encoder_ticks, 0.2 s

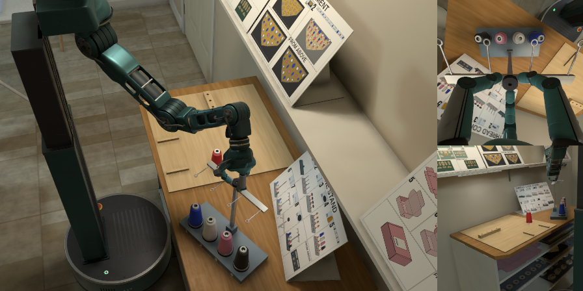R joints 48 53 74 -27 -96 -146, 426 -458 324, 0 1 -100, 4 100 1, 34, tips 0 -25 152, 22 12 152, -22 13 153. Torso joints 770. Base. Camera 90 -1262 1440, 21 64 -74, 96 -28 4
2596,2648,2893,1745,959,387,34,0,-25,152,22,12,152,-22,13,153,770,0,0,2048

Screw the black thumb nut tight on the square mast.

2625,2620,2957,1909,1006,167,34,0,-25,152,22,12,152,-21,13,152,770,0,0,2048
